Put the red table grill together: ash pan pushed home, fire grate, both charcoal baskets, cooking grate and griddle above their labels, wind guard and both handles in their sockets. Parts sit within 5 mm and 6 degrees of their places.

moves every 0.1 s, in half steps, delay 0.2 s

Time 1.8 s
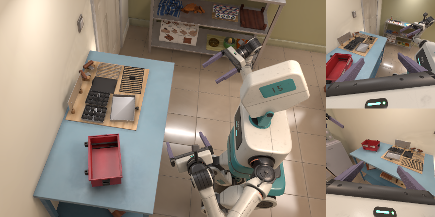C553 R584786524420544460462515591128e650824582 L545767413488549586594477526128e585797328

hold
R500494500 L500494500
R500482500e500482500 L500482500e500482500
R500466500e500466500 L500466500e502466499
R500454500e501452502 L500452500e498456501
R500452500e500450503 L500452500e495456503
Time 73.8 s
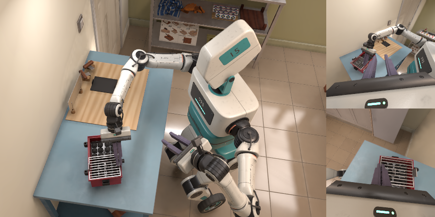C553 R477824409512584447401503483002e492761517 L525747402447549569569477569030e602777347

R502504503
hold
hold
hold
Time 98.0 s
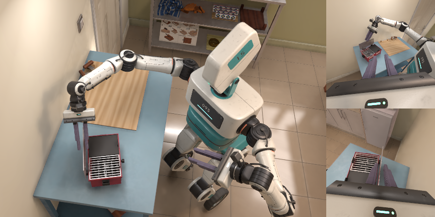C553 R438802418510576436401500484022e479762518 L548747385432549554550477584030e636777351

R487498605499514498500e515500604
R485504606499514498500
R487510605500514500500
R487516605500514500500
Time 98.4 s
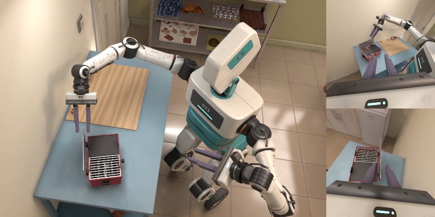C553 R435798438504576435400500494036e480761538 L548747385432549554550477584030e636777351

R487520605499514498500
R487522605499514498500
R487524605500514500500
R485526604500514500500
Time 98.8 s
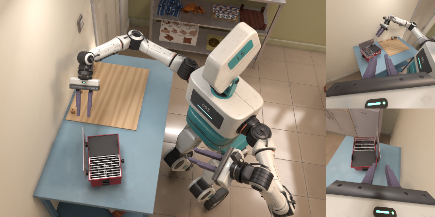C553 R432801461496575434400500505036e486766558 L548747385432549554550477584030e636777351

R485528604499514498500
R487528605499514498500
R487526605498514501500
R487526605498514501500
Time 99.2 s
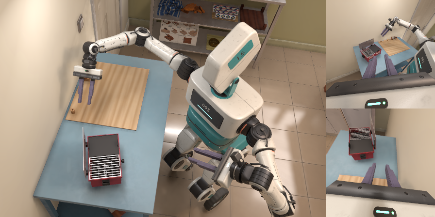C553 R428807484489574434401500516036e495773572 L548747385432549554550477584030e636777351

R485526604500514500500
R484526605500516500500
R487526605500516500500
R487526605500514500500e533524523
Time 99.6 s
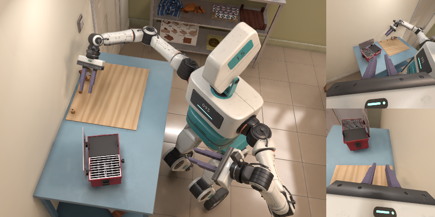C553 R425812507482573435404500527036e504778582 L548747385432549554550477584030e636777351

R487526605500514500500e529524516
R485526606498514501500
R485526604498514501500
R487530605500516500500
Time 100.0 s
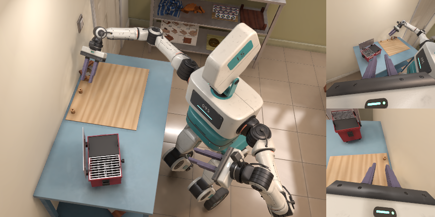C553 R422818530474573437407500538036e512783588 L548747385432549554550477584030e635777351

R485526606500516500500
R485526606500516500500
R485526606500514500500
R487526605500514500500e487500492
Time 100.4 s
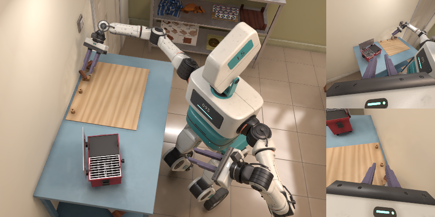C553 R419824553467572439412500548036e516785590 L548747385432549554550477584030e636777351

R486524601498514501500e478498486
R487524593500514500500
R488518570501512502500
R493512545
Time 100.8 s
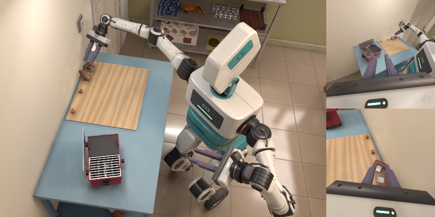C553 R416829576461571441418501557036e513784589 L548747385432549554550477584030e636777351

R496506522
R497502507502502499500
hold
hold
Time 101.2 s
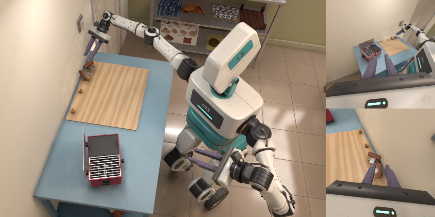C553 R414832586457571444420500561036e507782585 L548747385432549554550477584030e636777351

R494520495
R489540491498502501500
R493550493
R497550500
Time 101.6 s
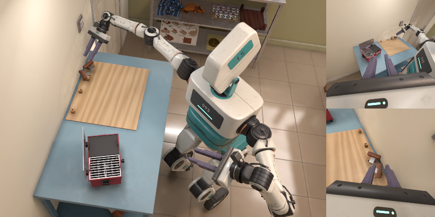C553 R414834586457571444421500561036e507782585 L548747385432549554550477584030e636777351

R500538500
R498524501
R500512500
hold
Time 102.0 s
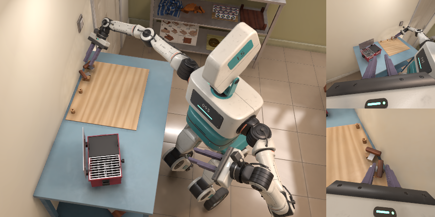C553 R413844585456571444421500562036e504782582 L548747385432549554550477584030e636777351

hold
R498498501500500500464
hold
R500500500
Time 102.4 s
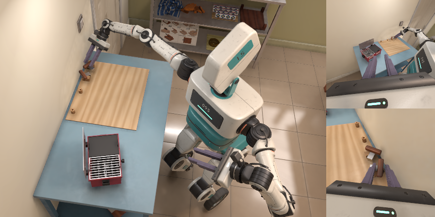C553 R413845585456570444421500562036e503782582 L548747385432549554550477584030e636777351

hold
hold
hold
hold
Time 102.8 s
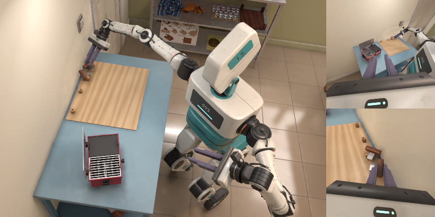C553 R413845585456570444421500562020e503782581 L548747385432549554550477584030e636777351

hold
R500478497e516500513
R502458496e529502526
R506456484498502501500e547512538
R509468471500504500500
R510470469501506502500
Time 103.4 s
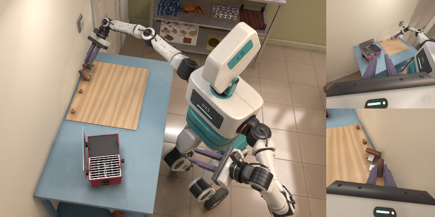C553 R413841585456570444421500562020e506782584 L548747385432549554550477584030e636777351

R511472460500508503500
R517478441498510504500
R523484422498512504500
R527484407498514504500e563510524
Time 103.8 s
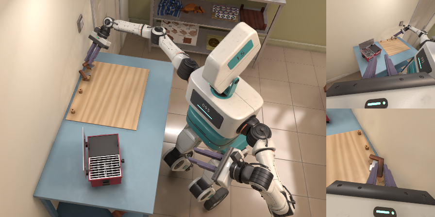C553 R415834578453570447425500566020e519785592 L548747385432549554550477584030e636777351

R530482397498516504500e554504518
R531480392498516504500
R534482392497516502500
R534482392497516502500e513476505
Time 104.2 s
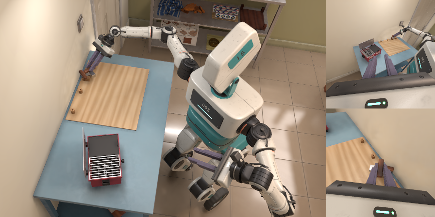C553 R420831560445569453433497574020e533787597 L548747385432549554550477584030e636777351

R534482392498516504500e504480502
R534482392498516504500e485482496
R534482392497516502500e469490490
R533486395498516501500e454500486
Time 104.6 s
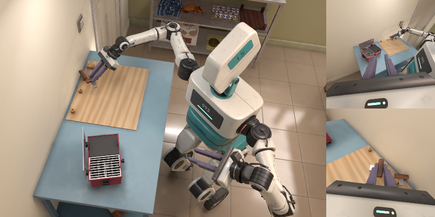C553 R428827537437567460443496582020e537782599 L548747385432549554550477584030e636777351

R530482397500518503500e431500476
R530482397498518504500e416498464
R530482397499518506500
R531482399499518506500
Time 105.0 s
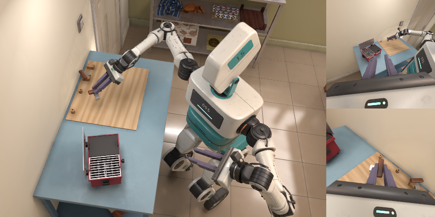C553 R435824514431565468454495588020e526780596 L548747385432549554550477584030e636777351

R533480398500518503500
R532482396500518503500e378484383
R532482396501518504500
R532484401501518504500e404478352
